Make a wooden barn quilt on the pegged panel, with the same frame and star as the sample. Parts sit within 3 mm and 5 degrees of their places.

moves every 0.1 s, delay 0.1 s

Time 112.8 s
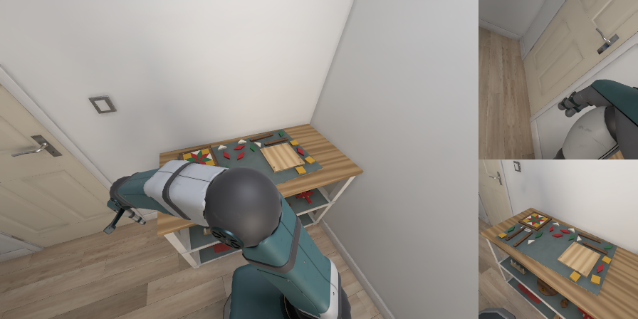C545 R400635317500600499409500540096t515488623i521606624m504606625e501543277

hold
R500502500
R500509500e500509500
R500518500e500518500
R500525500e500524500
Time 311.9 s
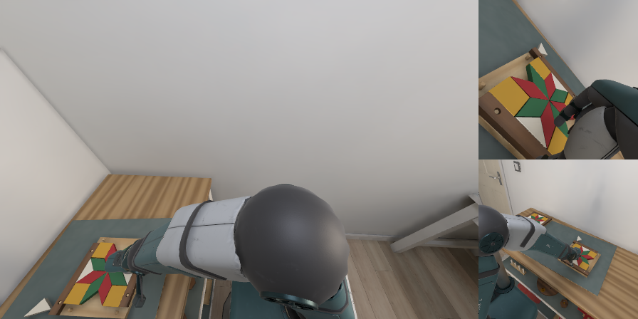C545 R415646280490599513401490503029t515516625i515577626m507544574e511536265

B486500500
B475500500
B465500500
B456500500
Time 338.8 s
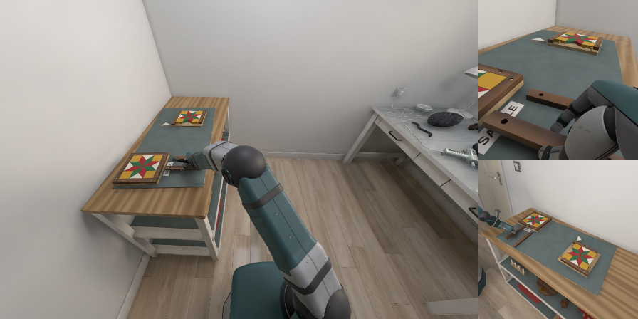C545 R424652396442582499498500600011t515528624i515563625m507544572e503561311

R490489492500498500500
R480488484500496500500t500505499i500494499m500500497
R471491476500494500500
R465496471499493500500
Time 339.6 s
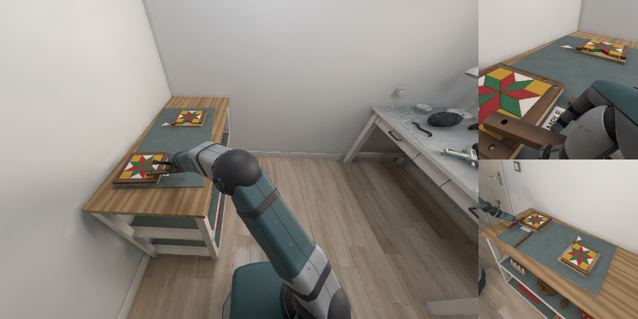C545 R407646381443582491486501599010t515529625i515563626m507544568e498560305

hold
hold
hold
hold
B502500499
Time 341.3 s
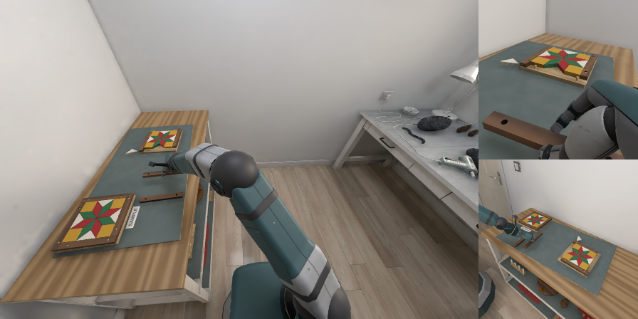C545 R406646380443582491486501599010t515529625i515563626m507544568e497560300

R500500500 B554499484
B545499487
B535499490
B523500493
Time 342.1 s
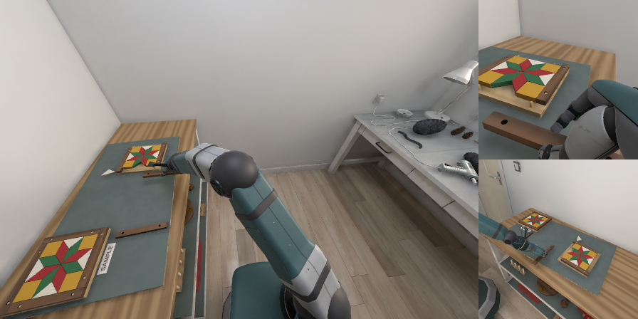C545 R405646380443582491485501599010t515529625i515563626m507544568e497560305

R500500500 B521500536
B528501546
R499500499 B534501557
B538502565
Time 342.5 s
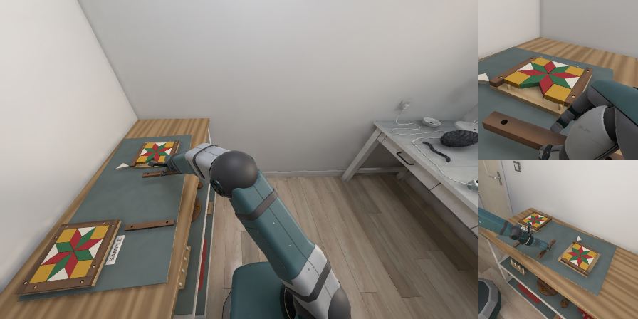C545 R405646379443582490485501599010t515529625i515563626m507544568e498560303

B542503572
B545503577
R499500500 B548503580
B549504582
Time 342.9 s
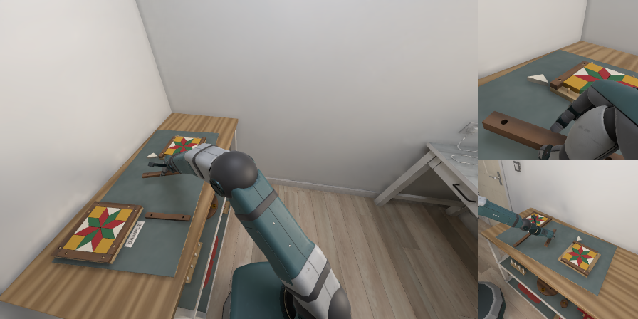C545 R405646379443582490485501599010t515529625i515563626m507544568e498560303

B550504584
B549504582
B547504578
B544503574
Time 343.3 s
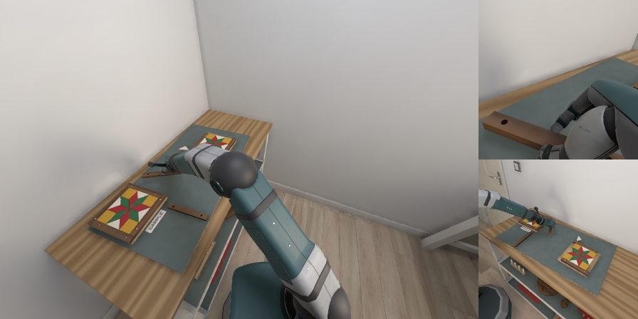C545 R405647379443582490485502599010t515529625i515563626m507544568e498560303

R500499499 B541503567
B536503560
B531502552
B525502539
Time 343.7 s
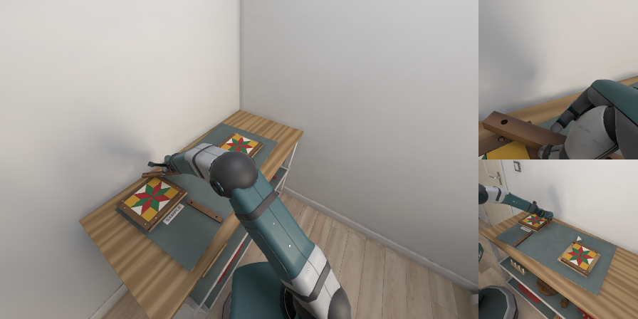C545 R405646379443582490485502599010t515529625i515563626m507544568e498560303

R501500500 B519501529
R501500501 B512501519
R501499500
R502499500
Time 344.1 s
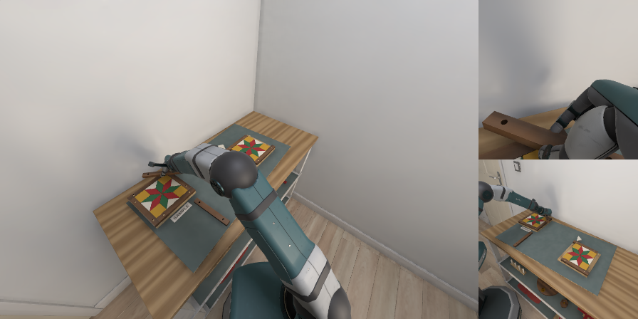C545 R405647379443582490485501599010t515529625i515563626m507544568e497560304

hold
hold
hold
R514500517500504500500 B500500500
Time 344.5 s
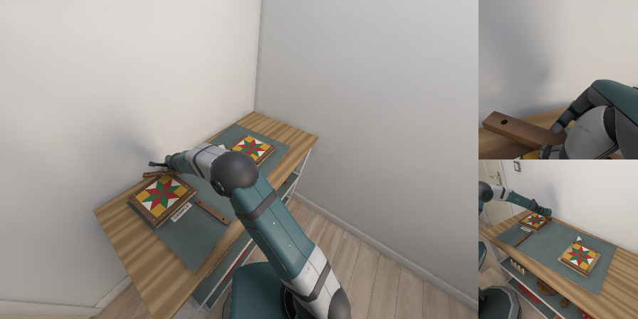C545 R406646379443582491485501599010t515529625i515563626m507544568e497560304

R528500535499507500500
R539500547499510500500t499505499i501493498
R543499550499511500500
R548499550499511500500
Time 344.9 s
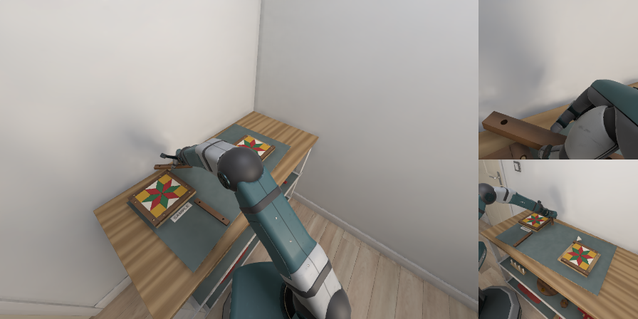C545 R417647394442582496496502600010t514529625i515563626m507544568e500561308

R551500550499511500500
R553500548499512500500
R554500546499512501500
R557500543499511500500
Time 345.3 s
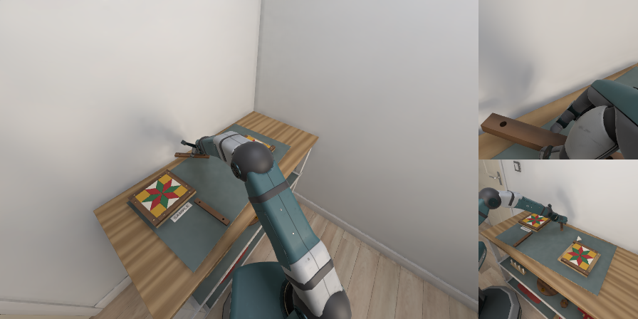C545 R437646414442581504512504599010t514528625i515563626m507544568e507563316

R559500541499511500500
R560499539500511500500
R560500537499511500500
R562500535499511500500
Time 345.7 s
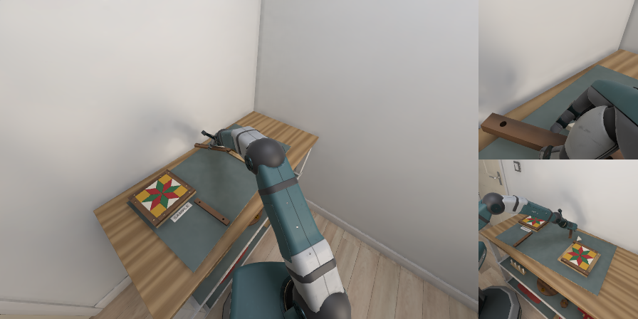C545 R460646431443581512528506596010t514528625i515563626m507544568e516566323

R563500532499511501500
R565500529499511501500
R566500528499511500500t502506499i501495499
R567500525499511500500
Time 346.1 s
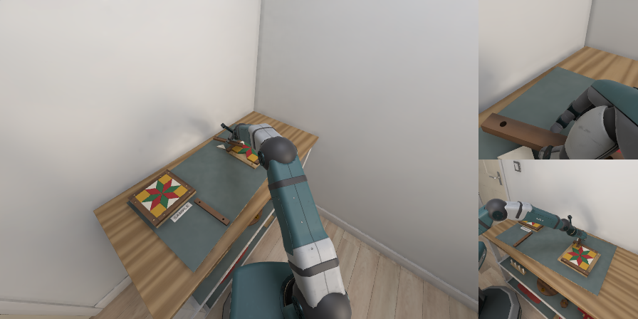C545 R489647446445581520544508589010t514528625i515563626m507544568e527569329

R567499523500511500500
R568500520500511500500
R568502517499511500500
R563504514499510501500
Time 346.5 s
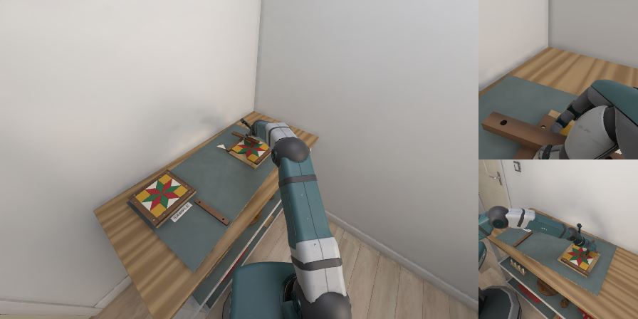C545 R513647454448581526556509582010t515529625i515563626m507544568e535572332

R554507510500508500500
R533508506500505500500
R514506502
hold
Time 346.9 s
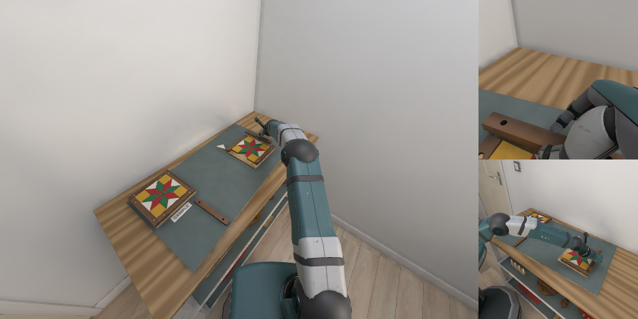C545 R530649458450581531563510577010t515529625i515563626m507544568e543575334

R501501500
hold
hold
hold
R500503499501501501500
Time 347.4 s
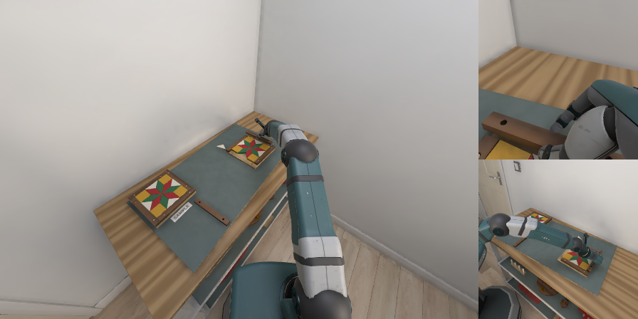C545 R531650458450581531564510577010t515529625i515563626m507544568e543576335

R500506499
R500505499501501501500
hold
hold
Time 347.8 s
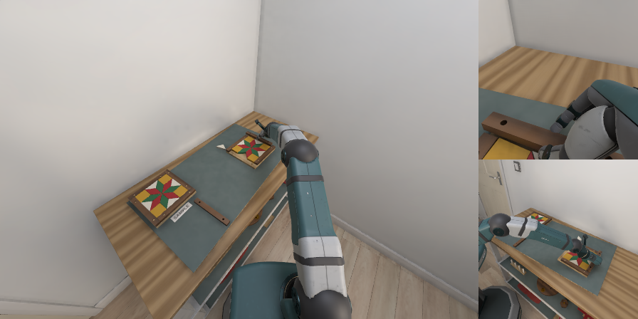C545 R531652458449580532564510576010t515529625i515563626m507544568e543576335

R501501500
R501502500
R500503500
R500503499
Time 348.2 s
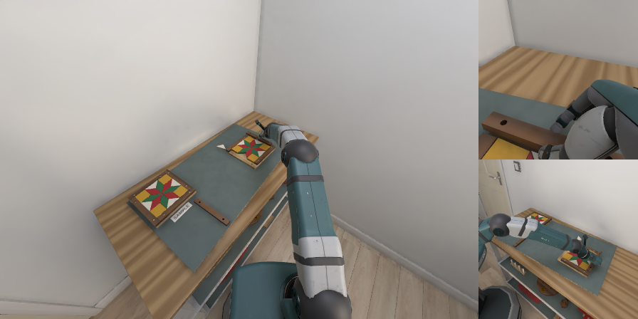C545 R531652458449580533564510576010t515529625i515563626m507544568e543576335

R500503499
R500502500
R500501500
hold
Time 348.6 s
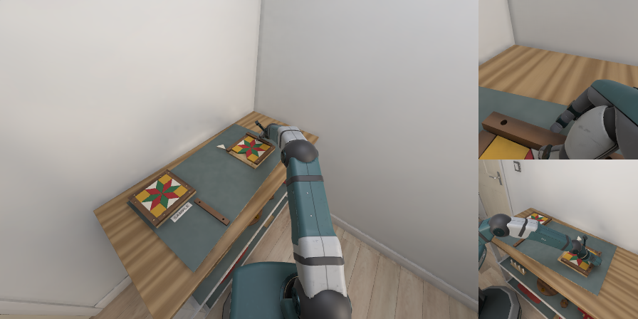C545 R531653458449580533564510576010t515529625i515563626m507544568e543576335

hold
Rt500504499i500496499
Rt500501500i500499500
Rt500499500i500501500
R500500500t500497500i500503500
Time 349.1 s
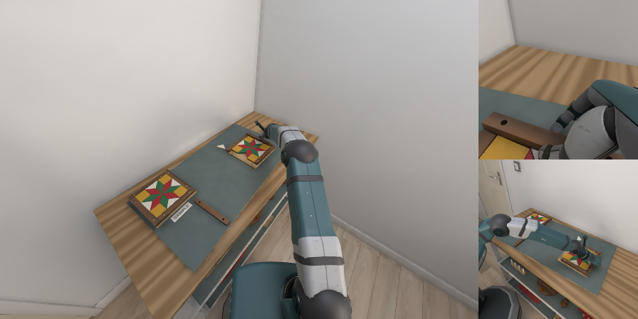C545 R531653458449580533564510576011t515528625i515564626m507544568e543576335

Rt500495500i500505500
Rt500485499i500515499m500500502
Rt500487499i500512499m500499503
Rt500493499i500508499m500499504
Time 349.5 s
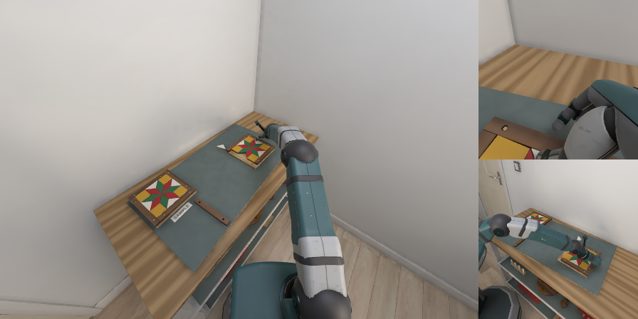C545 R531653457449580532564510576024t515520625i515573626m507544569e543576335

Ri500501500m499500504
hold
R500499500t500501500
R500495500m500500501
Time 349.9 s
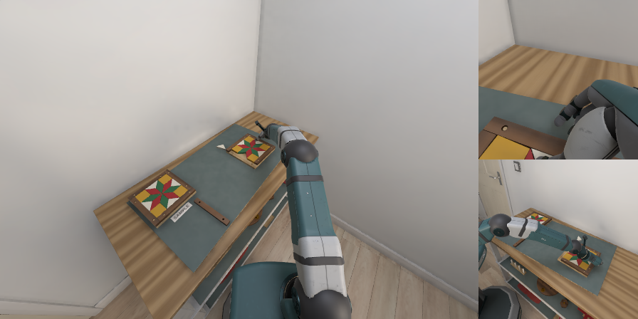C545 R531653457449580533564510576030t515516624i515577625m506544574e543576335

R500491500
R500485500
R500482500
R500487500
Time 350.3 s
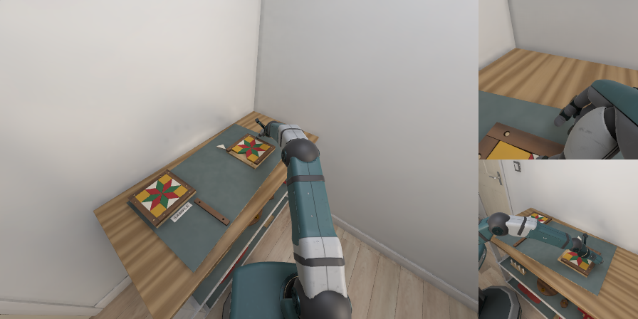C545 R531649458449580533564510576029t515516624i515577626m506543574e543575334

hold
hold
hold
B496500496
B484500485
